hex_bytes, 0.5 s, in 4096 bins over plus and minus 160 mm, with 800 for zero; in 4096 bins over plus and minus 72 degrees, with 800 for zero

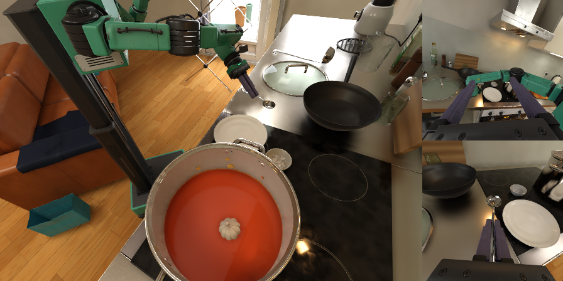R 135 490 636, 49 56 -67, -80 0 -59, 7. L -166 148 880, 69 13 -71, -63 -37 -68, 80. Camera 575, -5 77 64, 100 7 0

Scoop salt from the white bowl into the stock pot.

8978A98807CC7E872CFF18017FA7FE800800800000
